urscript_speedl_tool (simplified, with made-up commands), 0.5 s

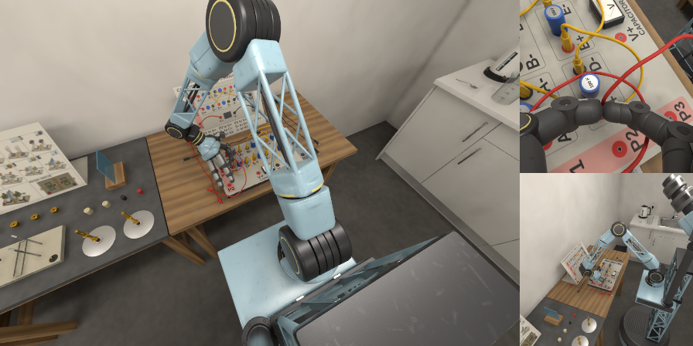R -128 720 545, 66 75 -9, -6 -7 -100, 0, tips 0 -16 156, 30 120 161, 0 5 157, -30 126 156. Base. Camera 789, 0 83 56, 100 0 0

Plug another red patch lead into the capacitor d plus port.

speedl(in_tool([0.000, 0.000, 0.000, 0.00, 0.00, 0.00]), a=5)
rq_move(239)
set_thumb([0.000, -0.005, 0.004])
set_index([0.000, 0.000, 0.000])
set_middle([0.000, 0.026, 0.007])
set_ring([0.000, -0.003, 0.003])
set_base([0.000, 0.000, 0.000])
